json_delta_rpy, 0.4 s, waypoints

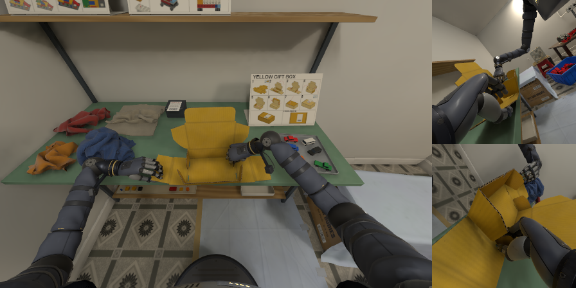R 553 -84 20, 37 7 -93, -13 99 2, 0, tips 16 40 123, 22 53 126, 4 50 125, -12 48 121, -27 48 109. L 441 246 55, 4 -67 -75, -4 74 -67, 30, tips 15 -24 124, 21 -69 125, 4 -69 125, -13 -70 121, -28 -72 110. Base. Head 0 46. Camera 127 1 576, 70 0 -71, 0 -100 0

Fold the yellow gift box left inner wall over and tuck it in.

{"right": {"position": {"x": 0.2, "y": -1.7, "z": -15.7}, "rotation": {"roll": -0.7, "pitch": 1.0, "yaw": 0.1}, "thumb": {"thumb_x": 3.9, "thumb_y": 31.6, "thumb_z": -17.1}, "index": {"index_x": -2.8, "index_y": -20.5, "index_z": -10.2}, "middle": {"middle_x": 1.2, "middle_y": -8.2, "middle_z": -4.5}, "ring": {"ring_x": -0.1, "ring_y": -1.6, "ring_z": -1.2}, "little": {"little_x": -0.5, "little_y": -0.4, "little_z": -0.6}}, "left": {"position": {"x": 13.1, "y": -38.7, "z": 64.1}, "rotation": {"roll": -1.2, "pitch": -0.1, "yaw": 0.0}, "thumb": {"thumb_x": -0.2, "thumb_y": -0.6, "thumb_z": -0.1}, "middle": {"middle_x": 0.0, "middle_y": -0.1, "middle_z": 0.0}, "little": {"little_x": 0.0, "little_y": -0.2, "little_z": 0.0}}}
